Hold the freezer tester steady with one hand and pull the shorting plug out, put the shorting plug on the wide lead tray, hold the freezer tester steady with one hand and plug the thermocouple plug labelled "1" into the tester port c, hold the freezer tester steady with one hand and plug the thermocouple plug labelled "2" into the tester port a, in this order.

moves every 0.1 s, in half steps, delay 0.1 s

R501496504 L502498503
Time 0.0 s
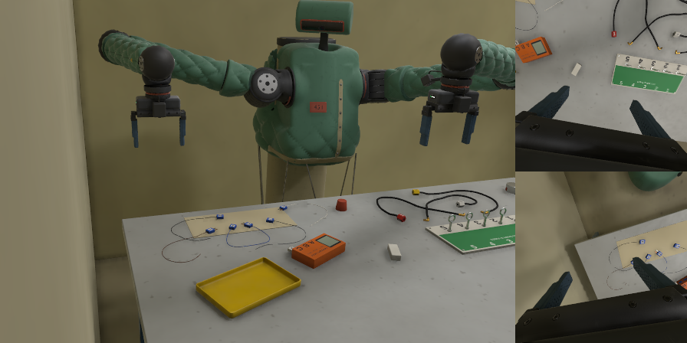C520 R438598558500600500596500526110e382544673 L619582531500600500596500527110e702546626

R501500504 L502502503
R502514503e500534483 L502514503e489522491
R502530503e500552483 L500530503e488540489
R502544503e499564484 L501544502e488552489
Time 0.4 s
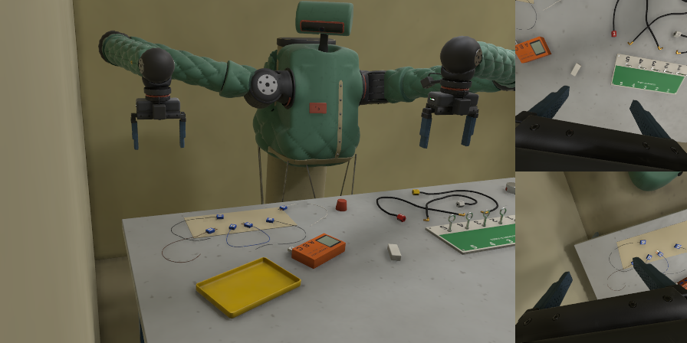C520 R438603558500600500596500526110e382548672 L619587531500600500596500527110e702549626

R500550503e499562484 L501552502e490556490
R500546503e499560484 L502546503e491552491
R501540504e499558484 L501542504e490550490
R501532504e499554484 L501532504e489542491
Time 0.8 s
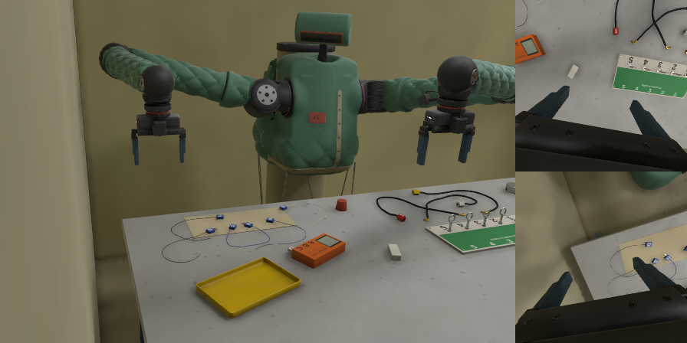C520 R438613558500600500596500526110e382557672 L619596531500600500596500527110e702559626

R501530504e499554484 L502532503e489540491
R502530503e500554483 L502530503e489540491
R502534503e500556483 L501534502e489544491
R501532502e500556486 L501532502e487542492
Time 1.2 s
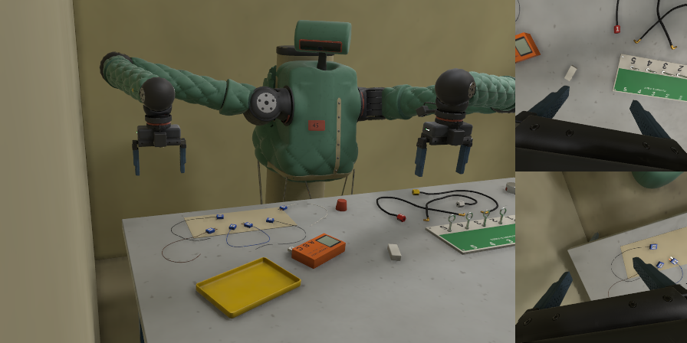C520 R438620558500600500596500526110e382564672 L619604531500600500596500527110e702567626

R501524504e500554486 L501524502e487538492
R501506504
L501496504
hold
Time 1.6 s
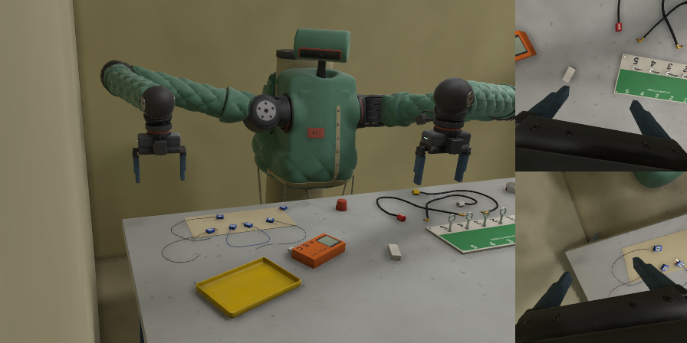C520 R438623558500600500596500526110e382569672 L619607531500600500596500527110e702570626

hold
hold
R521502492499496498460 L486506500496486505486
R542504483496492498460 L473512499493472507500
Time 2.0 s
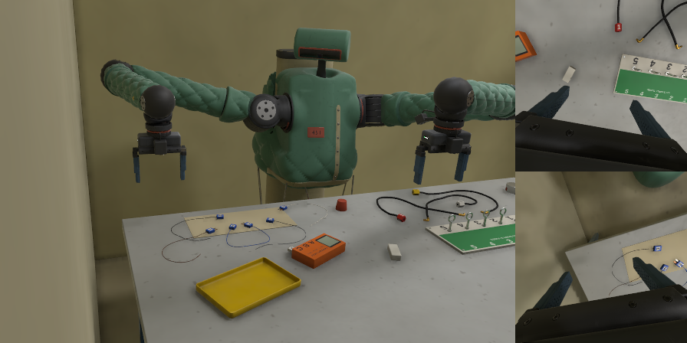C520 R440623558501600500596499527110e382571671 L618607531499600499595501530110e702571626

R548508478495492496460 L470516499491470509500
R543506482495494496460e500568451 L473514499494474509500
R541506486495494496462e508532455 L475510503494474509500
R542504487495492496500e515488462 L475510503494474509500
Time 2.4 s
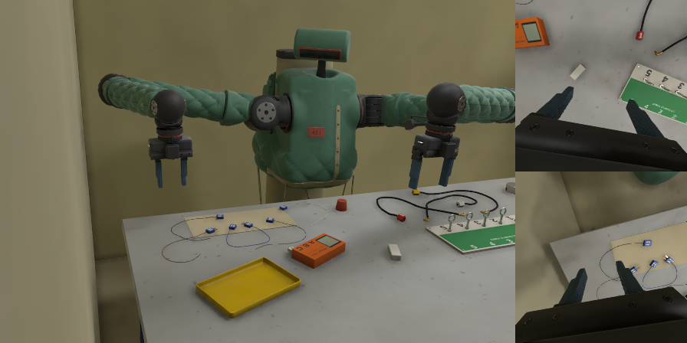C520 R450626552503600497594498533034e382581663 L611611531493600493586509551096e702573625

R549504483495490496500e525438466 L474510501494472512500
R557506477495490496500e536402465 L468516500495468513500
R562508474494490495500e549384458 L466516500495464513500
R565508471494490495500e552392456 L463518499495464513500
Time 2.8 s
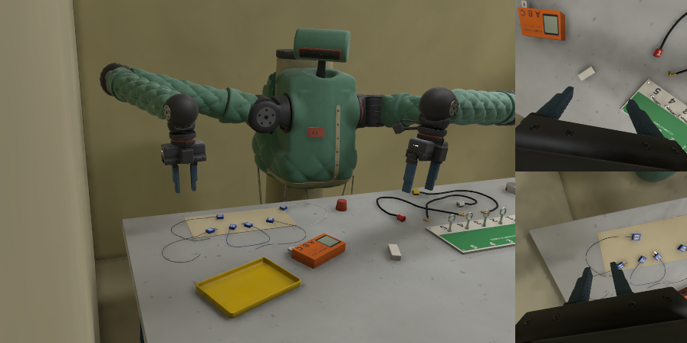C520 R462628547506600494592496540034e388564657 L604615530487598487570519569096e702576625

R574510466491488494500e553418443 L454520498494458519500
R589514460490484492500e554444431 L446526499494450523500
R602516453490482492500 L438528499495442528500
R610516448487482492500 L434530497497440531500
